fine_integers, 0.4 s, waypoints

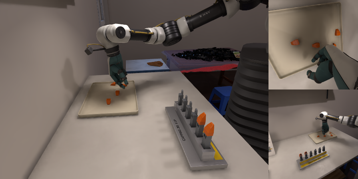R 371 -564 78, 6 72 -69, -29 -65 -70, 16, tips 15 25 124, 15 69 125, 7 44 74, -10 40 66, -21 39 59. Base. Camera 867 -147 366, -73 -53 -44, -57 82 -4
37130,-56355,7798,-23057,3714,779,1615,1511,2512,12389,1504,6893,12536,663,4360,7372,-954,3983,6633,-2129,3879,5924,0,0,0

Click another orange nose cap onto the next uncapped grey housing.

32339,-65393,6616,-24949,10901,-306,1584,1523,2491,12392,1496,6871,12531,658,4378,7383,-959,3983,6646,-2060,3892,5847,5,1,2
